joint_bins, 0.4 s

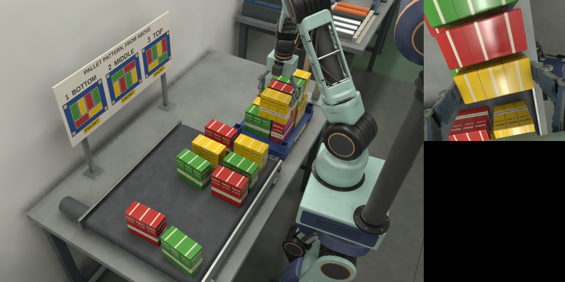R joints 16 30 -42 114 28 46 23, 310 -338 168, 0 -1 -100, -99 12 0, 114. Torso joints 424. Base. Camera 56 843 1065, 29 -66 -69, -91 -41 0

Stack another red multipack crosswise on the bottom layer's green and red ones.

128 128 128 128 128 126 128 229 128 128 128 128
